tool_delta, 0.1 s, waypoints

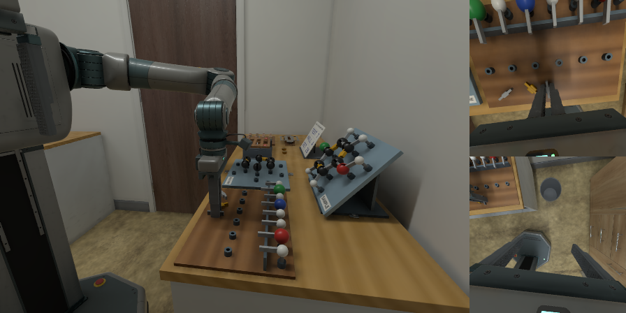R -300 49 260, 0 100 0, -42 0 -91, 128. L -57 323 552, 0 100 0, -14 0 -99, 11. Base. Camera 337, -1 29 96, 100 2 0

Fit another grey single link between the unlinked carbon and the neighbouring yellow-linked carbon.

R500499500500500500500 L501493476500500500497 B500500500
